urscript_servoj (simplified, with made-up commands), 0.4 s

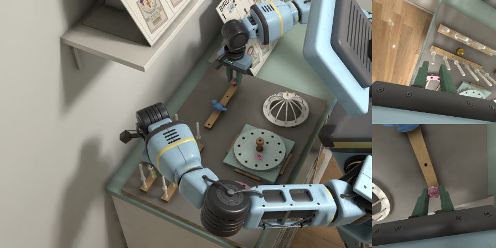R joints 121 29 -97 78 93 -84 -36, 603 -177 862, 0 0 -100, 100 -9 0, 23. L joints 142 44 -109 80 106 -90 43, 587 318 978, -1 1 -100, 17 -99 -1, 24. Torso joints 366. Base. Camera 41 997 2196, 35 -53 -77, -87 -49 -6
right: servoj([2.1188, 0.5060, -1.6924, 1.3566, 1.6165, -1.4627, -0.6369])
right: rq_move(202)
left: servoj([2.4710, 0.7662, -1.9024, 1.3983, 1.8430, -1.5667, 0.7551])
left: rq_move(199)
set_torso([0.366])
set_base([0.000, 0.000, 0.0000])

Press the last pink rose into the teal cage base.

right: servoj([2.1862, 0.5025, -1.6923, 1.5672, 1.6512, -1.4893, -0.4273])
right: rq_move(255)
left: servoj([2.4738, 0.7664, -1.9014, 1.3982, 1.8436, -1.5689, 0.7552])
set_torso([0.365])
